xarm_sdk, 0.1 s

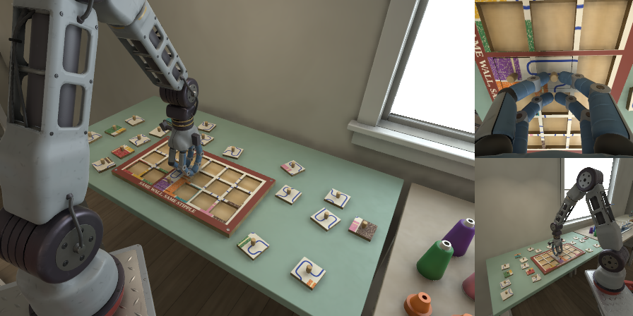R 595 -305 37, -1 0 -100, 56 -83 -1, 13, tips 18 -14 146, 18 15 145, -18 8 145, -18 -8 145. Base. Camera -123 -160 604, 74 -32 -59, -39 -92 1
arm.set_servo_cartesian([595.5, -305.4, 36.9, -179.6, 0.1, 34.1])
arm.set_gripper_position(85)
arm.move_thumb(18.3, -13.8, 145.6)
arm.move_index(18.4, 14.8, 145.4)
arm.move_middle(-18.4, 8.1, 145.3)
arm.move_ring(-18.4, -8.4, 145.1)
base.move(0.0, 0.0, 0.0)

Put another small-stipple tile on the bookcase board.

arm.set_servo_cartesian([595.5, -305.4, 44.9, -179.6, 0.1, 34.1])
arm.set_gripper_position(181)
arm.move_thumb(18.3, -21.1, 146.7)
arm.move_index(18.4, 21.9, 146.5)
arm.move_middle(-18.4, 19.1, 146.3)
arm.move_ring(-18.4, -18.8, 146.2)
base.move(0.1, 0.1, 0.0)
